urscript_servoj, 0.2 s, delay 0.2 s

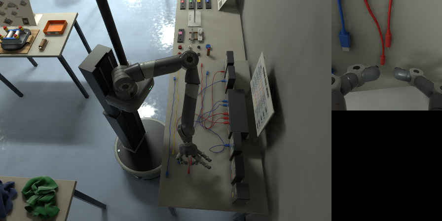R joints -44 82 -56 118 -54 -37 84, 551 -167 58, 25 -38 -89, 93 33 12, 21, tips 0 -23 158, 30 125 157, 0 21 160, -30 125 157. Torso joints 910. Base. Camera 731 -588 1507, -30 42 -86, 89 45 -8
servoj([-0.7593, 1.4363, -0.9805, 2.0675, -0.9417, -0.6505, 1.4633])
rq_move(220)
set_thumb([0.000, -0.023, 0.158])
set_index([0.030, 0.125, 0.157])
set_middle([0.000, 0.021, 0.160])
set_ring([-0.030, 0.125, 0.157])
set_torso([0.910])
set_base([0.000, 0.000, 0.0000])

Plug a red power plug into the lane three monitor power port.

servoj([-0.6977, 1.5295, -0.9538, 1.9872, -0.8480, -0.6664, 1.4089])
set_thumb([0.000, -0.024, 0.158])
set_ring([-0.030, 0.124, 0.156])
set_base([0.000, 0.000, -0.0001])
